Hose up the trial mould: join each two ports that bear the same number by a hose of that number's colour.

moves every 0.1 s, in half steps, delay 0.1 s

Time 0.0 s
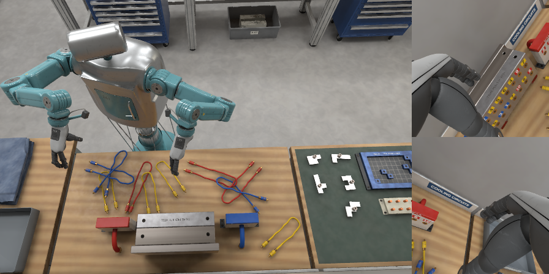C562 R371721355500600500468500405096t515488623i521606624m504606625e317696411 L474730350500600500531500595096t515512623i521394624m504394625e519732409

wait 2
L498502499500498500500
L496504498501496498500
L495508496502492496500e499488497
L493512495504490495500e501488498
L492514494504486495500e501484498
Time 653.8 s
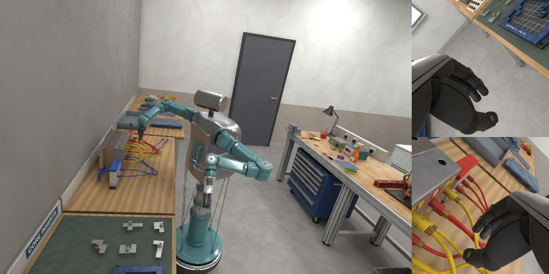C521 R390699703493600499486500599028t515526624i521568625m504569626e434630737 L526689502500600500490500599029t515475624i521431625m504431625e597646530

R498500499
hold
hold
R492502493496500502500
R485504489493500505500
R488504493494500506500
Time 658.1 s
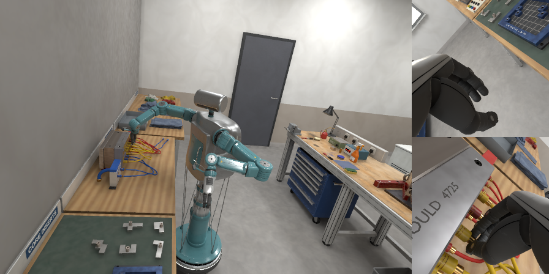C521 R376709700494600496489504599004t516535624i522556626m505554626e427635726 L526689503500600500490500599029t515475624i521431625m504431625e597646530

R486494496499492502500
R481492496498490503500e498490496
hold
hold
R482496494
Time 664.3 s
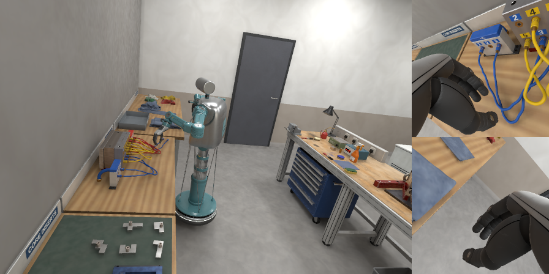C521 R484689919500600500485500599028t515525625i521569625m504568625e559645911 L431689673500600500554500584029t515475624i521431625m504431625e503645650

L447502583500518500500
L439504596500522500500
L437506604500526500500
L439508608502526501500
L446512612502526501500
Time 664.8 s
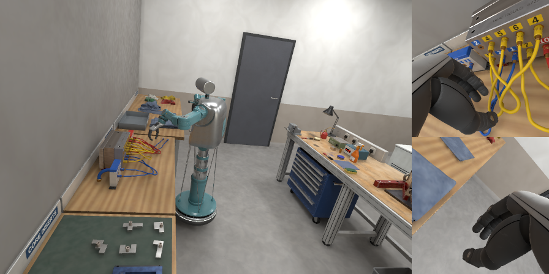C521 R484689919500600500486500599028t515525625i521569625m504568625e559645911 L416690699500600500570500572029t515475624i521431625m504431625e473633656

L451512615502528501500e394458563
L459516617503528502500
L466518617503528502500
L476522620503530502500
L485526621503530502500
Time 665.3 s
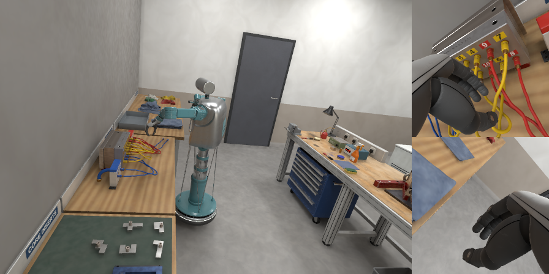C521 R484689920500600500486500599028t515525625i521569625m504568625e559645911 L406695730499600501586500551029t515475624i521431625m504431625e447626675

L497530621503530502500e435502585
L507532620503530502500e442508587
L518534617503528502500e450514586
L529538614505528503500e458524589
L535542611505528503500e464528586
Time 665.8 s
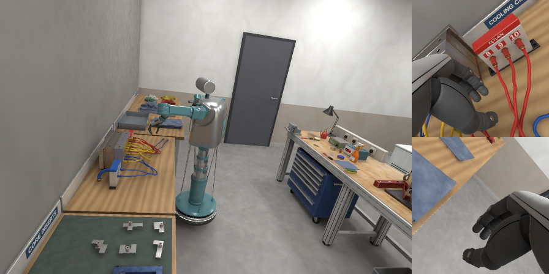C521 R484689920500600500485500599028t515525625i521569625m504568625e559645911 L409704761498600504596500527029t515475624i521431625m504431625e432629698

L538540610505528503500e471530590
L540542609504528500500e478536589
L541540608504528500500e486536591
L543542606506526501500e493540591
L540544602506524501500e499540585
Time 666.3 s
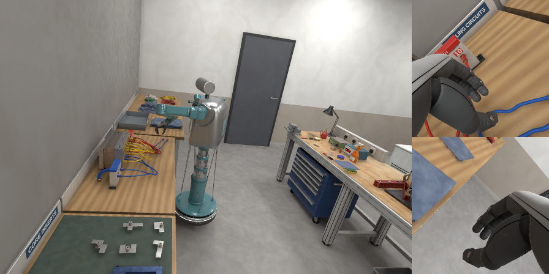C521 R484689920500600500486500599028t515525625i521569625m504568625e559645911 L420715790499600508600501503029t515475624i521431625m504431625e427638722

L534544592504522500500e504538576
L528544579502518501500e508540565
L524548570502516501500e515560550
L522550566502514501500
L519546555503510499500
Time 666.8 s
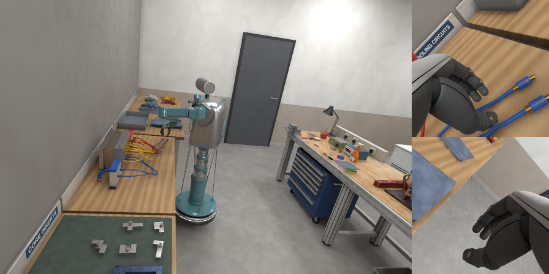C521 R484689919500600500485500599028t515525625i521569625m504568625e559645911 L428728812500599510599502486029t515475624i521431625m504431625e430651740

L514536543502508501500
L507522523
hold
L500500500
hold
hold
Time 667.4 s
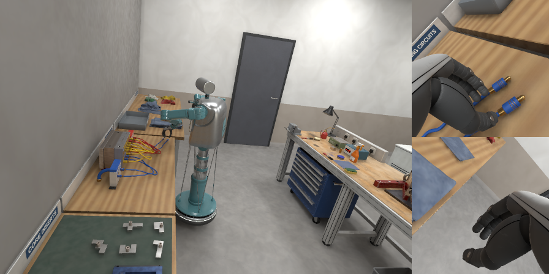C521 R484689920500600500485500599028t515525625i521569625m504568625e559645911 L430733817500599511598502483029t515475624i521431625m504431625e432656745

hold
hold
L501500503
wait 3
L500518504
L500536512
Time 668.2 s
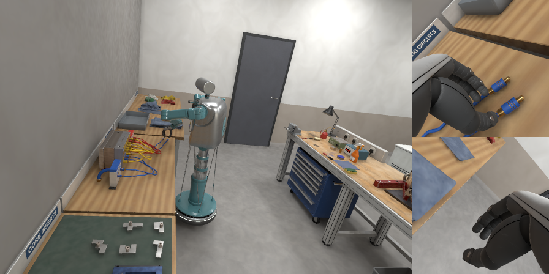C521 R484689920500600500485500599028t515525625i521569625m504568625e559645911 L430733818500599511598502483029t515475624i521431625m504431625e433657745

L499544513
L499538509500502500500e515540502
L500534504e515538497
L499530502
L500518504
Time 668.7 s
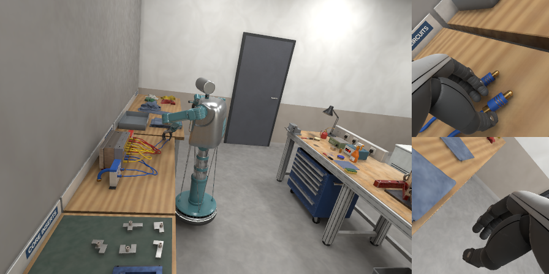C521 R484689919500600500485500599028t515525625i521569625m504568625e559645911 L430743820500599511598502482029t515475624i521431625m504431625e437665747

hold
hold
Lt500499500i500502500m500502500
Lt500497500i500505500m500504500
L500502500
Lt500497500i500505500m500504500
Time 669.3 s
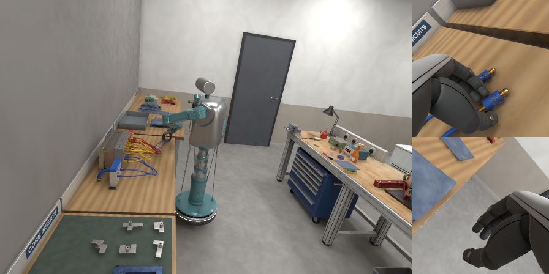C521 R484689920500600500485500599028t515525625i521569625m504568625e559645911 L430744821500599511598502482024t516473624i521434625m504434625e437666747

Lt500497501i500505500m500504501
Li500505500
Lt499496500i500505500m500504500
Lm500505500
Lt500499500i499500500m500505500
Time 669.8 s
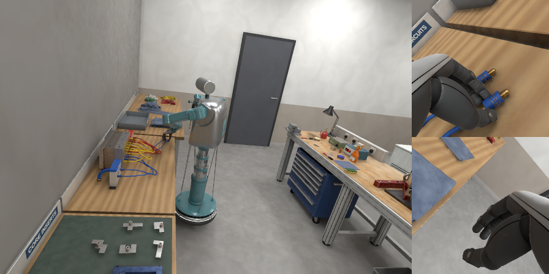C521 R484689920500600500485500599028t515525625i521569625m504568625e559645911 L430744821500599511598502482016t515470625i522440626m504439625e437666747

Lm500505500
Li500500499m500505500
Lt500491498i500506498m500501499
Lt502475491i499516494m500505497
Lt504462483i498524490m500510495
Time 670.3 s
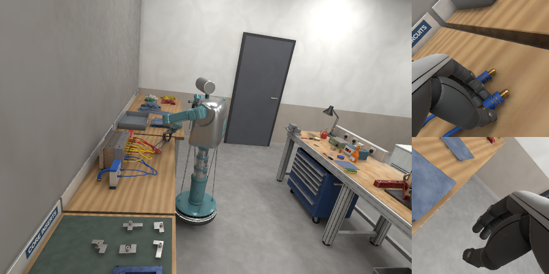C521 R484689920500600500485500599028t515525625i521569625m504568625e559645911 L430744821500599511598502482013t515470625i521441625m504443625e437666747

Lt505459479i498526487m500512493
L500504500i498527487
Lm501513493
L499506497m502513494
L499508497i498527487m502514494
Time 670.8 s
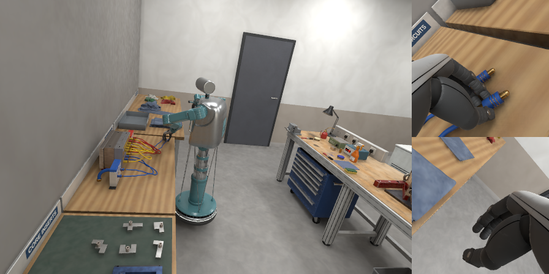C521 R484689920500600500485500599028t515525625i521569625m504568625e559645911 L430744821500599511598502482010t514467624i521442625m503443624e437666747

hold
hold
L496486500
L490462497t506459479i497527486
L483440497e480460491
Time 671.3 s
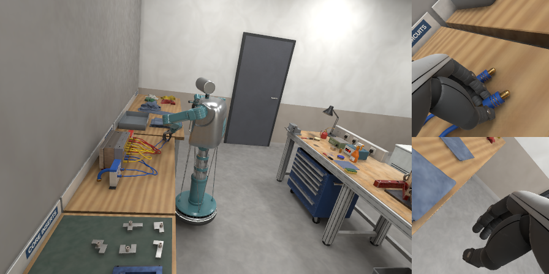C521 R484689920500600500485500599028t515525625i521569625m504568625e559645911 L429743821500599511598502482010t514468624i522442626m506443625e436664746

L481432496
L476420498
L470410496499498497500
L470398492502496497500e479438476
L472396488505494496500e481436473
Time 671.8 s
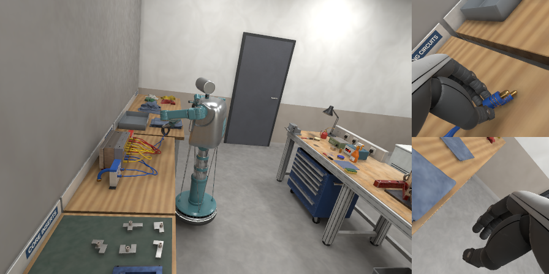C521 R484689920500600500485500599028t515525625i521569625m504568625e559645911 L423722820501599511599501483010t514467624i522442626m506443626e430651741

L479392485508490498500i497528486m499516492e484440468
L485388482512484495500e488446465
L488380477515480495500e491446460
L490374473516478496500e494444462
L493376473516478496500e498442464
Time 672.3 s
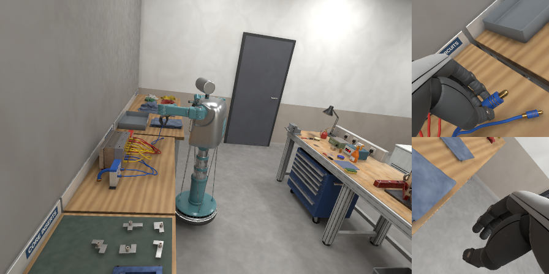C521 R484689920500600500485500599028t515525625i521569625m504568625e559645911 L418692815502598522600499496010t513468624i521442626m502443625e427635731

L494378475518476497500e501442466
L494376475518476497500
L492374474517476498500
L493374473517476498500
L494372475519476499500e512442479
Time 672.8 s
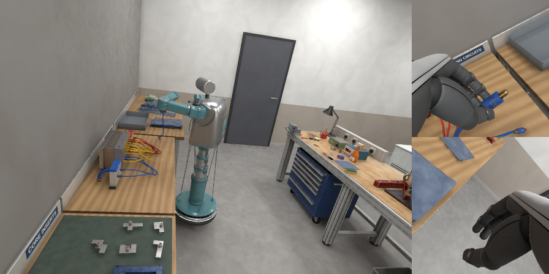C521 R484689920500600500485500599028t515525625i521569625m504568625e559644911 L416658809498592538598495517010t513468624i521442626m502443625e428621723

L494374475518476501500e516438481
L495374474518476501500e522430483
L495374469517474503500e530420476
L496378459517474503500e541414466
L499392439517476503500e541432450
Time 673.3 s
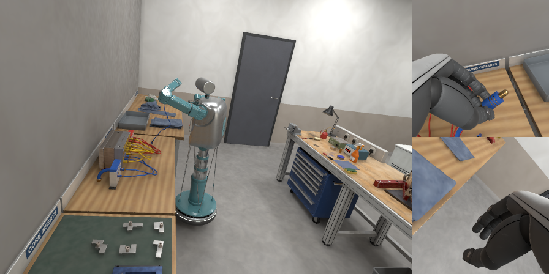C521 R484689920500600500486500599028t515525625i521569625m504568625e559645911 L414625802487585552592491537010t513468624i521442626m502443625e435602716

L502408418514478504500e546444429
L504436394510480503500e545468411
L508462380508484502500e533504404
L509486373504488500500
L508500371501490498500
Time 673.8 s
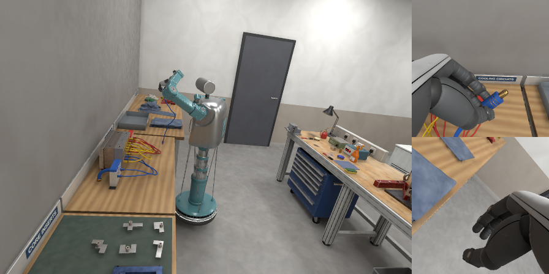C521 R484689920500600500485500599028t515525625i521569625m504568625e559645911 L415606776475578558585488552010t513467624i521442626m502444625e445598693

L508506371500490500500
L510506372500490500500
L511508370498492499500
L510508372499492497500
L510508372501492498500
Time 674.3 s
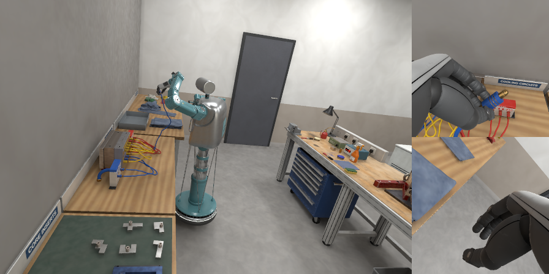C521 R484689920500600500485500599028t515525625i521569625m504568625e559645911 L417608742471577556580488559010t513467624i521442626m502443625e459611668

L510506372500490500500
L511506370500490500500
L511506370501490498500
L510508372501492498500
L510508372500492500500
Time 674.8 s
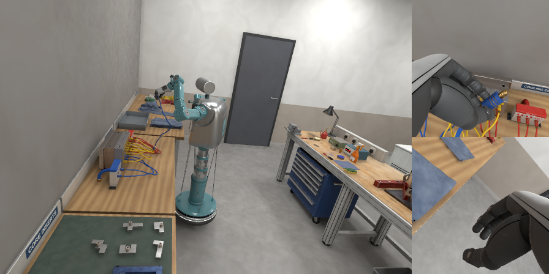C521 R484689920500600500485500599028t515525625i521569625m504568625e559645911 L419610707467577555575486565010t513467624i521442626m502443626e479626654

L510506372500490500500
L510506372500490500500
L508506371500490500500e541530489
L508506371500490500500e529526494
L510506372500490500500e521520496
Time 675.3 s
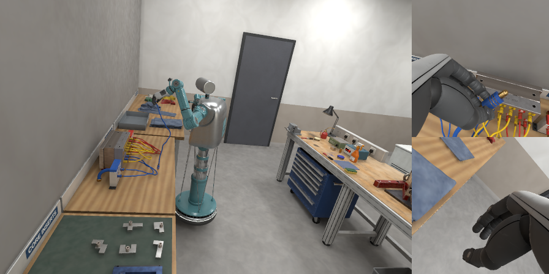C521 R484689920500600500485500599028t515525625i521569625m504568625e559645911 L422612673462576553569485571010t513467624i521442626m502443626e493635650

L510506372500492500500e515512497
L510506372500492500500e504504500
L510506372500490500500
L509506373499490502500
L507506372499490502500
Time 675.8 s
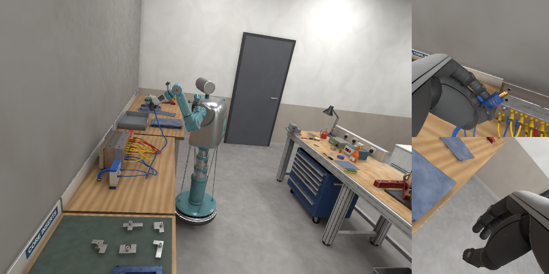C521 R484689920500600500485500599028t515525625i521569625m504568625e559645911 L424614639458575551564484575010t513467624i521442626m502443626e494635650

L508504371500490500500
L507506372500490500500
L505518385498490499500
L502534406498492499500
L498558443
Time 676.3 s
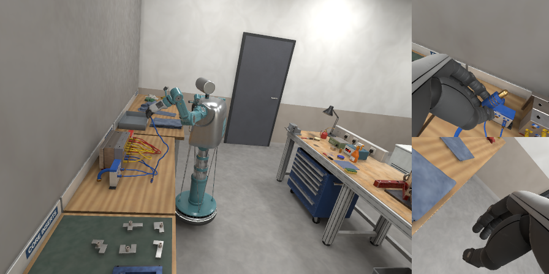C521 R484689919500600500485500599028t515525625i521569625m504568625e559645911 L426618606454574549558483580010t513467624i521442626m502443626e483623653

L496576479496496500500
Re501500498 L497586498e579580479
L495586513498498499500e582568486
Re501504498 L486586529498494496500e575564495
L479586541495490493500
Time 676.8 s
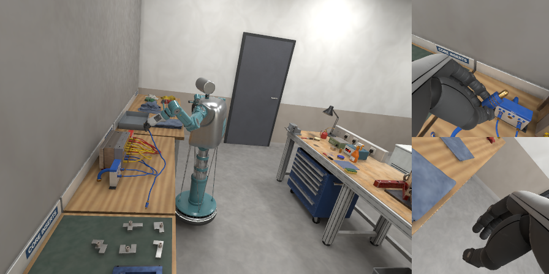C521 R484689919500600500485500599028t515525625i521569625m504568625e559645911 L426639602453576546555484582010t513467624i521442626m502443626e500639650

L469586556492486491500
L466586570487480486500
L460582581487476483500
L459580583486474480500
L460580581487474479500e488494497
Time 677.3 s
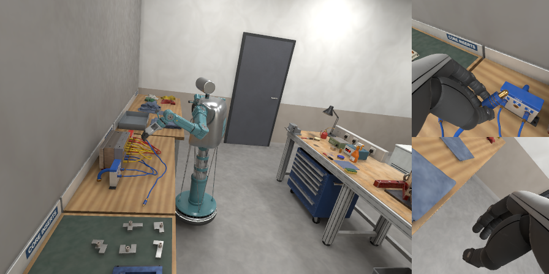C521 R484689920500600500486500599028t515525625i521569625m504568625e559645911 L418661618456585530538488592010t513467624i521442626m502443626e512646651

L461580579490472478500
L459578578490472478500
L460578576491472476500
L460578576494472475500
L460578576494472475500
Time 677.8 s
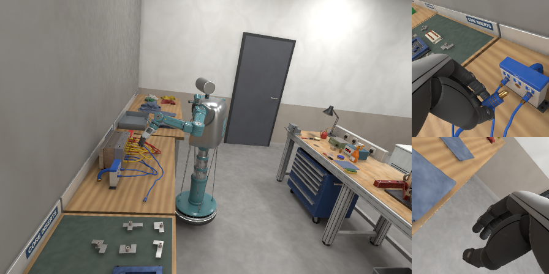C521 R484689920500600500486500599028t515525625i521569625m504568625e559646911 L408683638470595511512492599010t513467624i521442626m502443626e496640650

L460576569494472478500
L462574561496472479500
L465566549498476483500
L465556535500480488500
L468548519500484493500e430496536
